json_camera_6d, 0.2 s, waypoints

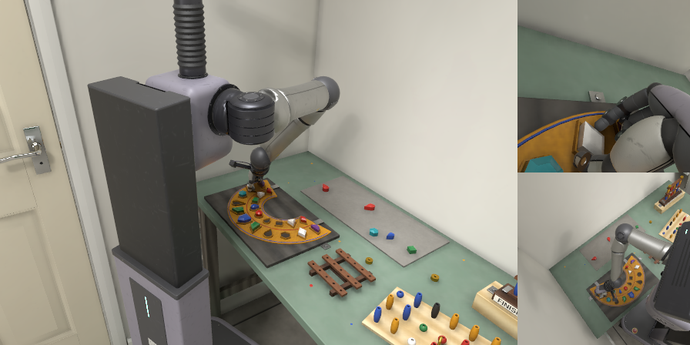R -26 48 1422, -24 82 52, 20 -48 85, 16, tips 13 19 104, 13 59 105, 5 37 57, -8 34 52. Base. Camera 1527, 1 -87 -49
{"arm": {"position": [-0.026, 0.048, 1.422], "rotation": [-0.952, -0.303, 0.048, 0.197, -0.482, 0.854], "gripper": 0.016, "thumb": [0.013, 0.019, 0.104], "index": [0.013, 0.059, 0.105], "middle": [0.005, 0.037, 0.057], "ring": [-0.008, 0.034, 0.052]}, "base": [0.000, 0.000, 0.000]}

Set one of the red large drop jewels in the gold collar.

{"arm": {"position": [-0.027, 0.047, 1.421], "rotation": [-0.950, -0.309, 0.047, 0.197, -0.476, 0.857], "gripper": 0.016, "thumb": [0.013, 0.019, 0.104], "index": [0.013, 0.060, 0.105], "middle": [0.005, 0.037, 0.062], "ring": [-0.008, 0.034, 0.053]}, "base": [0.001, 0.000, 0.001]}
